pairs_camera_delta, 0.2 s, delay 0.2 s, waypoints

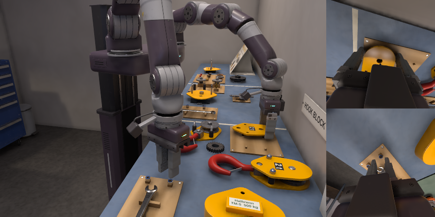R 13 150 592, 2 94 34, 71 22 -67, 25. L 377 77 874, 2 94 33, -19 33 -92, 94. Base. Camera 1301, -2 -94 -34

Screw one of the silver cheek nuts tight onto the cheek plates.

R: position x=+0 y=+0 z=+0 rotation rx=+0.0 ry=+0.2 rz=+0.0 | L: position x=-11 y=+1 z=+3 rotation rx=+0.4 ry=-0.4 rz=-0.1 | base forward=+0 left=+0 turn_left=+0.0
